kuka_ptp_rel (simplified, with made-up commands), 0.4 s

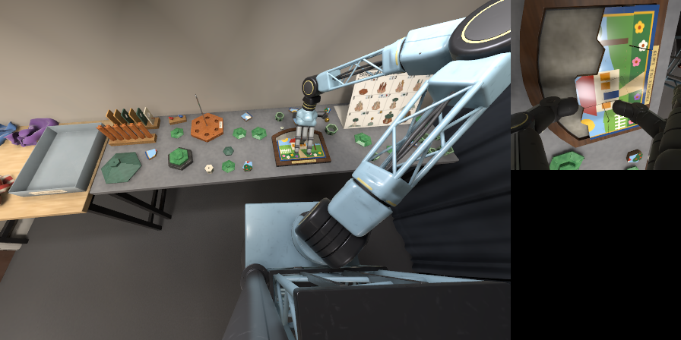R joints 48 47 53 116 -43 55 -143, 573 -57 58, -23 5 -97, -97 9 23, 49, tips 0 -37 158, 30 119 162, 0 35 161, -30 120 162. Torso joints 473. Base. Head -2 63. Camera 3 201 804, 45 -1 -89, -3 -100 0

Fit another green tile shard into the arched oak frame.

PTP_REL {A1 -6.12, A2 -6.07, A3 -2.96, A4 6.66, A5 7.07, A6 -9.14, A7 25.83}
GRIP(49.0)
SET_index({index_x 0.0, index_y 1.3, index_z -1.6})
SET_ring({ring_x 0.0, ring_y 1.3, ring_z -0.6})
